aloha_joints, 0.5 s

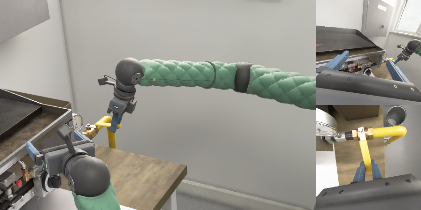R joints 79 30 -66 99 -111 97 53, 853 -51 988, 30 8 -95, 15 -99 -4, 18. L joints 34 45 3 123 -113 59 -3, 758 364 1188, 84 -54 -7, -54 -83 -9, 110. Torso joints 556. Camera 24 1212 1834, 41 -79 -46, -90 -44 -5
[0.594, 0.778, 0.054, 2.148, -1.970, 1.024, -0.044, 1.00, 1.382, 0.529, -1.150, 1.721, -1.940, 1.693, 0.931, 0.17, 0.556]

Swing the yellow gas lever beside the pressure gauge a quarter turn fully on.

[0.596, 0.778, 0.052, 2.145, -1.969, 1.024, -0.046, 1.00, 1.413, 0.584, -1.191, 1.705, -1.927, 1.657, 0.503, 0.00, 0.556]
